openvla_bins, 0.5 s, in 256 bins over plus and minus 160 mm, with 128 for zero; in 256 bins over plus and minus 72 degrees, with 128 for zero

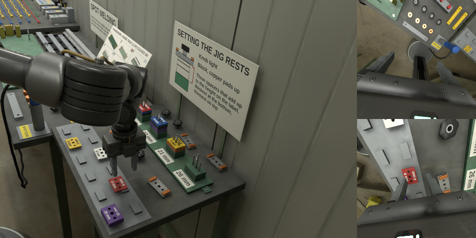R -158 144 910, -10 84 53, 86 -20 47, 49. L -660 -359 1068, -10 84 53, 79 39 -48, 110. Base. Camera 683, 10 -84 -53

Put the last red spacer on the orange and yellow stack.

118 139 123 129 129 129 117 128 128 128 128 128 128 255 128 128 128
